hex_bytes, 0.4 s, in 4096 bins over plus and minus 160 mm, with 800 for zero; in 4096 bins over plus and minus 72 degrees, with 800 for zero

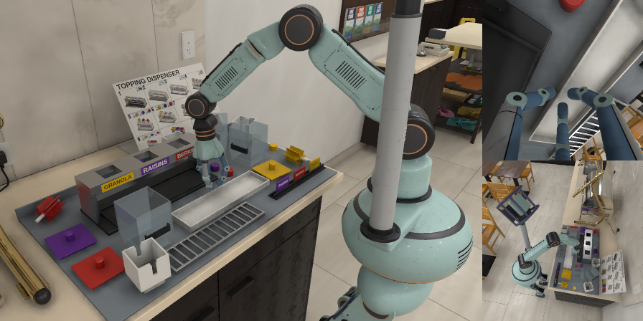R -80 644 1017, 12 99 -11, 72 -16 -67, 21, tips 0 -21 146, 15 9 146, -15 9 146. Base. Camera 698, 1 49 87, 100 -1 0

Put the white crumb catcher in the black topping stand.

800800800800800800ECD80080C7FE7F27EF7F280E7F27F1800800800
